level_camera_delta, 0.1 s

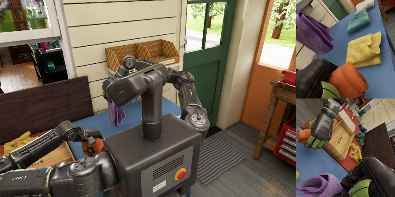R -203 496 938, -12 97 20, -85 0 -52, 4, tips 14 33 125, 20 52 126, 6 51 127, -13 47 122, -27 49 109. L -258 657 749, 2 99 11, -47 11 -88, 29, tips 15 -22 124, 21 -67 125, 4 -67 125, -12 -62 122, -27 -63 109. Base. Camera 1536, -1 46 89, 100 2 0

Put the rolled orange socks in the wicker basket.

R500500500500500500496t504535485i500481492m500487493r500500500l500500500 L492481501501495499499t501499500i500500500m500500500r500500500l500500500 B500500500
